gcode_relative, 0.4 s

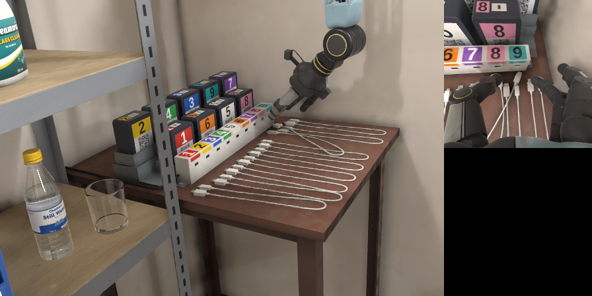R 625 -417 65, 67 -19 -72, -23 -97 4, 58, tips 0 -45 176, 30 87 178, 0 37 178, -30 87 178. Base. Camera 191 823 484, 43 -82 -37, -90 -43 -9

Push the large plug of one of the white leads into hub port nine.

G91 G1 X-5.6 Y3.1 Z-3.4 A1.6 B11.7 C-3.1 S58.3
